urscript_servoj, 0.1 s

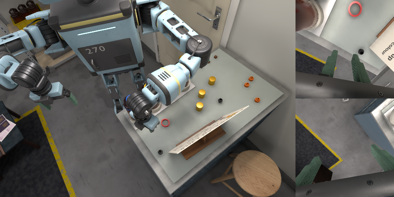R joints 124 47 -99 118 -72 90 -110, 379 -197 286, 0 0 -100, 0 100 0, 110. L joints 99 30 -90 90 89 -90 15, 498 145 167, -1 0 -100, 69 72 0, 32. Torso joints 506. Base. Camera 811 207 910, -53 -5 -85, 13 98 -14
servoj([2.1639, 0.8195, -1.7223, 2.0529, -1.2537, 1.5777, -1.9267]) # right
rq_move(0) # right
servoj([1.7229, 0.5282, -1.5651, 1.5658, 1.5481, -1.5653, 0.2695]) # left
rq_move(182) # left
set_torso([0.506])
set_base([0.000, 0.000, 0.0000])

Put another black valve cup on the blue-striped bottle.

servoj([2.1659, 0.8201, -1.7209, 2.0541, -1.2525, 1.5785, -1.9256]) # right
servoj([1.7012, 0.5002, -1.5801, 1.4594, 1.5265, -1.5329, 0.0269]) # left
set_base([0.000, 0.000, 0.0001])
